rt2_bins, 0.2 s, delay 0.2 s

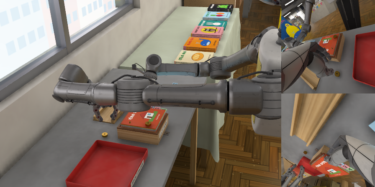R 625 -137 69, 0 100 -4, 0 -4 -100, 0, tips 18 46 133, 18 58 135, 7 49 68, -11 47 60. L 691 49 101, 1 0 -100, 75 67 0, 33, tips 15 -26 134, 26 -75 136, 7 -75 135, -11 -43 71. Base. Camera 139 1069 816, 32 -82 -47, -94 -34 -5

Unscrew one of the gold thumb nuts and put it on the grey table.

0 128 128 128 128 128 128 255 128 128 128 128 128 128 128 128 128 128 128 128 125 127 134 127 128 92 174 128 128 128 128 128 128 128 128 128 128 128 128 128 128 128
